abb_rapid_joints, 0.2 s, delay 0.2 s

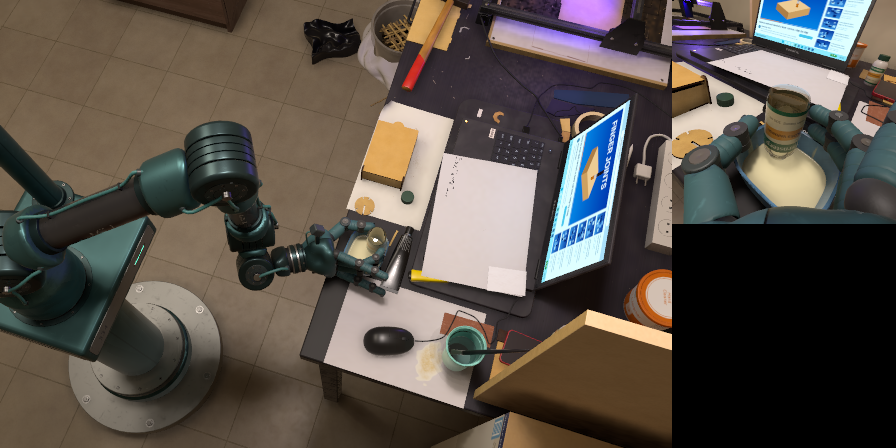R joints -29 61 125 46 -94 127, 625 285 57, 84 53 -7, 54 -83 17, 50, tips 0 -36 145, 35 101 130, 12 33 147, -12 33 147, -35 101 130. Camera 703 -186 1296, -12 36 -92, 95 30 0
MoveAbsJ [-29.4,61.5,125.1,46.4,-94.0,126.6], vmax, fine, tool0;
g_MoveTo 50.5;
Set_thumb [0.0,-35.8,144.5];
Set_index [34.5,101.4,130.4];
Set_middle [11.5,32.9,146.8];
Set_ring [-11.5,32.9,146.8];
Set_little [-34.5,101.3,130.4];

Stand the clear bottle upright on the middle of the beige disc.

MoveAbsJ [-29.3,61.4,125.0,46.4,-93.9,126.5], vmax, fine, tool0;
g_MoveTo 43.4;
Set_thumb [0.0,-30.8,144.5];
Set_index [34.5,103.1,128.7];
Set_middle [11.5,27.9,146.8];
Set_ring [-11.5,27.9,146.8];
Set_little [-34.5,103.1,128.7];
